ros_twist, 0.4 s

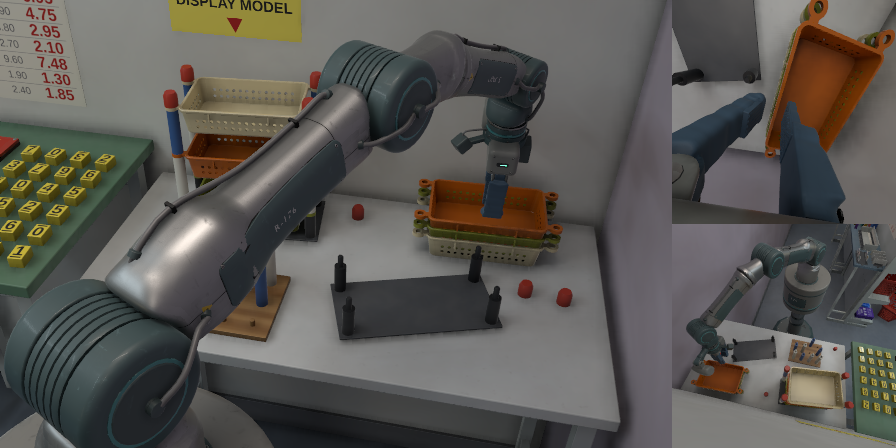R 799 -155 144, 11 4 -99, 95 28 12, 25. Base. Camera -262 -369 849, 73 36 -59, 45 -89 1

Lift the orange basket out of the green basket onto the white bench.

twist: {linear: {x: 0.003, y: 0.004, z: -0.049}, angular: {x: 0.00, y: 0.00, z: 0.00}}
gripper: {position: 0.025}
cmd_vel: {linear: {x: 0.000, y: 0.000}, angular: {z: 0.000}}
